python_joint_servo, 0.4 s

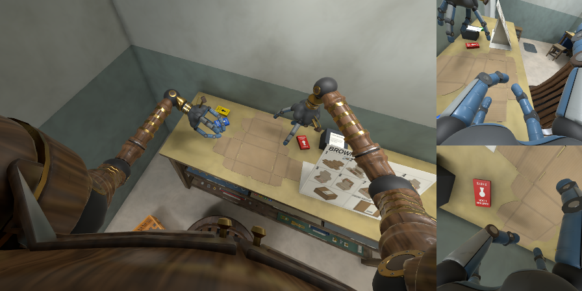R joints 48 49 -76 89 48 -96 -38, 730 -263 146, 7 4 -100, 34 94 6, 73, tips 0 17 157, 125 0 171, 0 109 179, -125 0 171. L joints 61 33 -75 86 102 -94 61, 575 110 196, -26 -90 -35, -60 -13 79, 195, tips 0 147 156, 15 0 179, 0 -80 179, -20 0 179. Torso joints 509. Base. Camera 102 14 916, 48 11 -87, 22 -98 0
right.servo_j([0.834, 0.860, -1.322, 1.562, 0.841, -1.667, -0.658])
right.gripper.move(0.073)
right.move_thumb(0.000, 0.017, 0.157)
right.move_index(0.125, 0.000, 0.171)
right.move_middle(0.000, 0.109, 0.179)
right.move_ring(-0.125, 0.000, 0.171)
left.servo_j([1.070, 0.575, -1.308, 1.504, 1.774, -1.633, 1.060])
left.gripper.move(0.195)
left.move_thumb(0.000, 0.147, 0.156)
left.move_index(0.015, 0.000, 0.179)
left.move_middle(0.000, -0.080, 0.179)
left.move_ring(-0.020, 0.000, 0.179)
torso.move(0.509)
base.move(0.000, 0.000, 0.000)

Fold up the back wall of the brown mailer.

right.servo_j([0.820, 0.712, -1.295, 1.629, 0.650, -1.616, -0.195])
right.move_thumb(0.000, 0.017, 0.158)
right.move_index(0.125, 0.000, 0.172)
right.move_ring(-0.125, 0.000, 0.172)
left.servo_j([1.069, 0.574, -1.308, 1.502, 1.774, -1.633, 1.059])
left.move_thumb(0.000, 0.147, 0.155)
left.move_index(0.014, 0.000, 0.179)
